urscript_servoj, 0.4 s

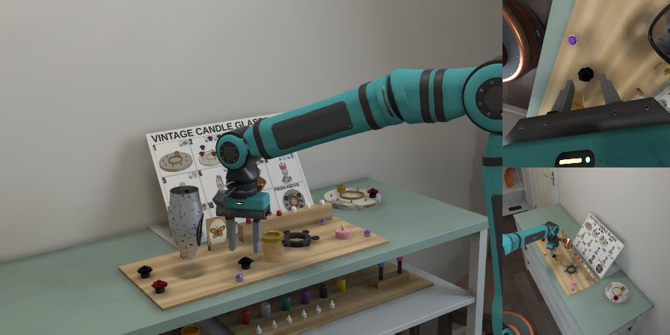R joints -37 3 107 0 70 77, 545 371 862, 0 0 -100, 63 77 0, 46. Camera -759 833 1424, 90 -34 -27, -36 -93 -4
servoj([-0.6540, 0.0505, 1.8670, -0.0010, 1.2164, 1.3416])
rq_move(149)

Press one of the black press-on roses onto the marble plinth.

servoj([-0.6536, 0.0655, 1.9053, -0.0011, 1.1635, 1.3412])
